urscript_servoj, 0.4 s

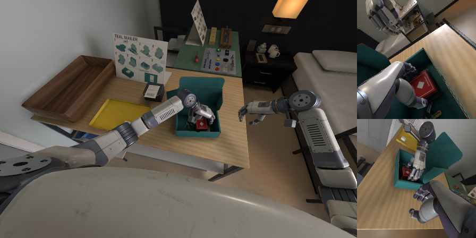R joints 24 44 -16 102 77 -85 -45, 498 -257 1028, -1 0 -100, 34 94 0, 31, tips 15 24 124, 21 70 125, 4 70 126, -12 70 122, -27 72 109. L joints 36 12 -49 85 53 -69 -32, 508 -51 930, 0 0 -100, -21 98 0, 79, tips 15 0 125, 21 -94 126, 4 -93 125, -12 -94 121, -27 -95 107. Torso joints 845. Base. Head 11 57. Camera 118 14 1542, 53 11 -84, 20 -98 0
servoj([0.4183, 0.7635, -0.2845, 1.7777, 1.3485, -1.4804, -0.7805]) # right
rq_move(174) # right
set_thumb([0.015, 0.024, 0.124]) # right
set_index([0.021, 0.070, 0.125]) # right
set_middle([0.004, 0.070, 0.126]) # right
set_ring([-0.012, 0.070, 0.122]) # right
set_little([-0.027, 0.072, 0.109]) # right
servoj([0.6299, 0.2057, -0.8631, 1.4834, 0.9335, -1.2083, -0.5665]) # left
rq_move(46) # left
set_thumb([0.015, 0.000, 0.125]) # left
set_index([0.021, -0.094, 0.126]) # left
set_middle([0.004, -0.093, 0.125]) # left
set_ring([-0.012, -0.094, 0.121]) # left
set_little([-0.027, -0.095, 0.107]) # left
set_torso([0.845])
set_base([0.000, 0.000, 0.0000])
set_head([0.1988, 1.0010])

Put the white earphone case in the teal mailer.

rq_move(173) # right
set_middle([0.004, 0.069, 0.125]) # right
set_ring([-0.012, 0.071, 0.122]) # right
servoj([0.7048, 0.2141, -0.8326, 1.5959, 0.9631, -1.3384, -0.4632]) # left
rq_move(47) # left
set_middle([0.004, -0.093, 0.126]) # left
set_little([-0.028, -0.095, 0.107]) # left
set_base([0.000, 0.000, -0.0002])
